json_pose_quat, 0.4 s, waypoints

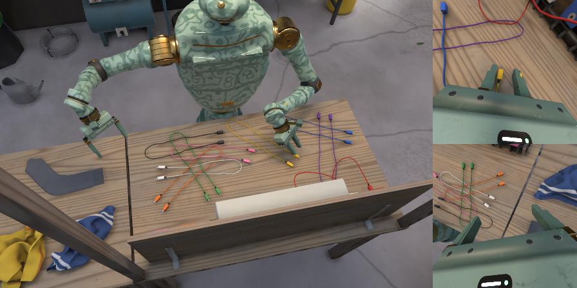R 341 -491 263, 42 30 -86, 58 -82 0, 110. L 398 261 70, 51 47 -72, 70 -72 2, 34. Base. Camera 1003 -201 1320, -49 8 -87, 19 98 -1
{"right": {"position": [0.341, -0.491, 0.263], "rotation": [0.081, -0.918, -0.292, -0.254], "gripper": 0.110}, "left": {"position": [0.398, 0.261, 0.070], "rotation": [0.132, -0.859, -0.351, -0.349], "gripper": 0.034}, "base": [0.000, 0.000, 0.000]}

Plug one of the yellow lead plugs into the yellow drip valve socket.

{"left": {"position": [0.397, 0.261, 0.065], "rotation": [0.134, -0.859, -0.353, -0.347]}}
